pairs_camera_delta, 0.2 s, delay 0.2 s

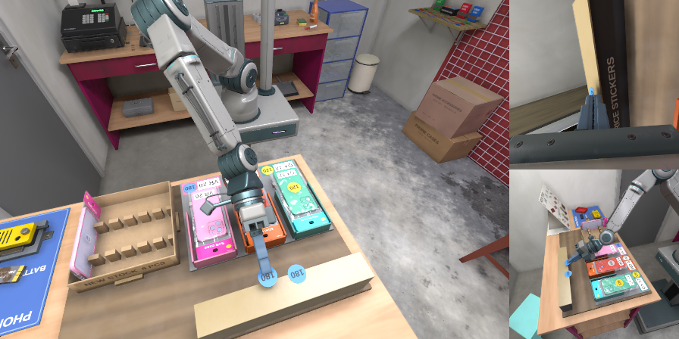R 21 194 483, 26 94 -24, -7 27 96, 0. Base. Camera 595, -1 -69 -73

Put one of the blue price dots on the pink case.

position x=-51 y=-45 z=+36 rotation rx=+14.0 ry=-6.7 rz=+3.6 grip=-1 | base forward=+0 left=+0 turn_left=+0.0
